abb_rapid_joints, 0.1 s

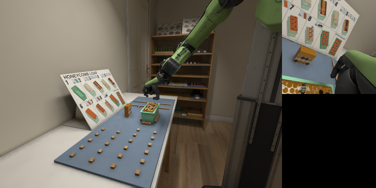R joints -34 48 116 -91 108, 235 -474 114, -7 -11 -99, 9 -99 10, 21, tips 17 22 106, 17 72 107, 7 43 74, -10 40 66. Torso joints 877. Base. Camera 761 38 330, -64 -73 -25, -75 66 -1
MoveAbsJ [-34.3,48.3,115.7,-91.5,108.5], vmax, fine, tool0;
g_MoveTo 21.0;
Set_thumb [16.7,21.8,106.4];
Set_index [17.0,72.1,107.3];
Set_middle [6.5,43.5,73.8];
Set_ring [-9.9,40.5,65.7];
Set_torso [876.7];
Set_base [0.0,0.0,0.0];

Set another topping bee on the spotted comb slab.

MoveAbsJ [-40.3,57.4,112.3,-83.7,107.5], vmax, fine, tool0;
g_MoveTo 21.3;
Set_thumb [16.8,22.1,106.4];
Set_index [17.0,72.3,107.2];
Set_middle [6.5,43.5,73.9];
Set_ring [-9.9,40.4,65.3];
Set_base [-0.1,0.0,0.0];
